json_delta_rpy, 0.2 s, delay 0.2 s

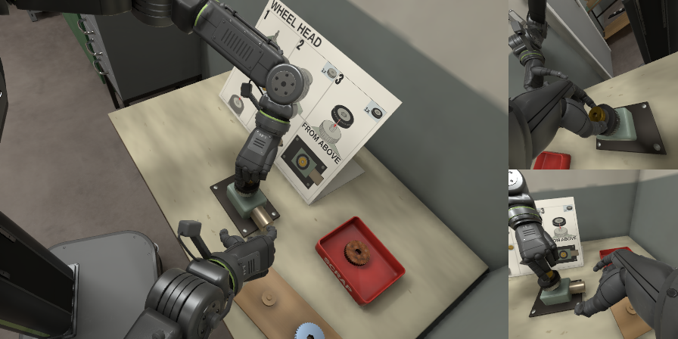R 464 -169 944, 9 70 -71, 99 -13 0, 45, tips 12 -1 105, 13 79 105, 5 36 62, -9 34 55, -18 33 50. L 497 -39 914, 0 0 -100, 69 72 0, 16, tips 14 -19 105, 13 -57 106, 5 -38 53, -9 -36 48, -18 -35 43. Base. Camera 374 -377 1458, 21 53 -82, 96 -25 9

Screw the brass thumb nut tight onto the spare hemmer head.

{"right": {"position": {"x": 0.0, "y": 0.3, "z": 0.1}}, "left": {"position": {"x": -0.2, "y": -0.1, "z": -0.2}, "rotation": {"roll": 0.1, "pitch": 0.0, "yaw": 23.6}, "grip": 0.26, "thumb": {"thumb_x": 0.1, "thumb_y": 2.6, "thumb_z": 0.1}, "index": {"index_x": 0.4, "index_y": -2.3, "index_z": 0.0}}}
